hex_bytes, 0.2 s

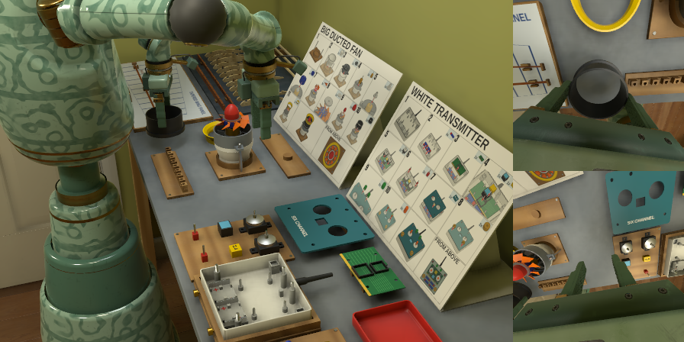R -13 662 1358, -1 100 0, 31 0 -95, 48. L -270 775 1687, 0 100 0, 0 0 -100, 95. Base. Camera 859, -2 49 87, 100 3 0

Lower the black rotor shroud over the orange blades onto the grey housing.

80080080080080080090B94A8EF65C80080080032F800800800
